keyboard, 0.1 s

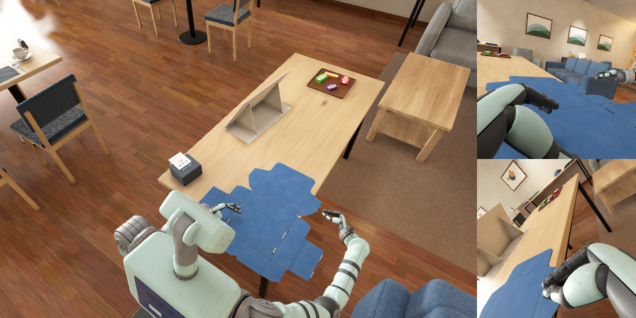R 369 1125 657, -83 13 54, 56 25 79, 0, tips 12 35 104, 18 42 106, 3 42 105. L -31 1143 638, 73 51 -45, -61 19 -77, 78, tips 13 7 104, 17 -82 106, 4 -86 105. Base. Camera 1195, 0 76 65, 100 1 0

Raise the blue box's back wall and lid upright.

R> w1 j1 L> d1 s2 x1
